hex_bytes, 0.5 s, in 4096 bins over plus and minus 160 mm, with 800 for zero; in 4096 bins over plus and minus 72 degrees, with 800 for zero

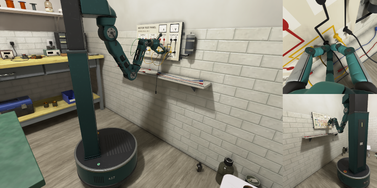R 206 119 1341, 80 50 33, -9 65 -75, 3, tips 0 -8 151, 9 5 152, -9 5 152. Base. Camera 1133, 0 37 93, 100 -1 0

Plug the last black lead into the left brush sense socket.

8017D9847800800800FFF800800800800800800800800800800800800
